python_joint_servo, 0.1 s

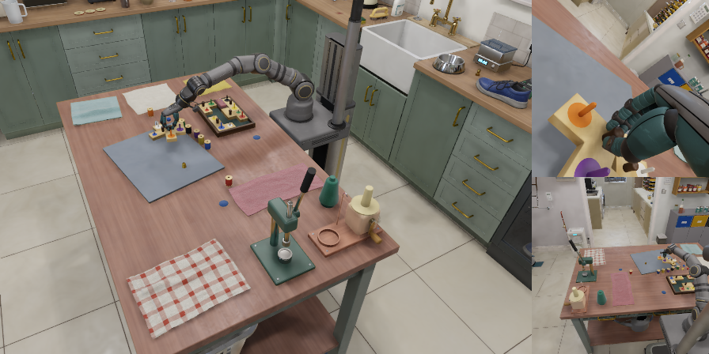R joints 14 50 30 53 -46 42 35, 714 -16 97, 12 -3 -99, 97 -23 12, 7, tips 13 29 104, 20 47 105, 5 49 105. Torso joints 523. Base. Camera 1108 1440 1084, -39 -65 -65, -87 49 4
arm.servo_j([0.250, 0.877, 0.520, 0.933, -0.806, 0.731, 0.604])
arm.gripper.move(0.007)
arm.move_thumb(0.013, 0.029, 0.104)
arm.move_index(0.020, 0.047, 0.105)
arm.move_middle(0.005, 0.049, 0.105)
torso.move(0.523)
base.move(0.000, 0.000, 0.000)

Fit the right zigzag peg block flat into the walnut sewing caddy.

arm.servo_j([0.244, 0.710, 0.443, 1.164, -0.837, 0.704, 0.812])
arm.gripper.move(0.000)
arm.move_thumb(0.014, 0.043, 0.099)
arm.move_index(0.018, 0.039, 0.102)
arm.move_middle(0.005, 0.042, 0.102)
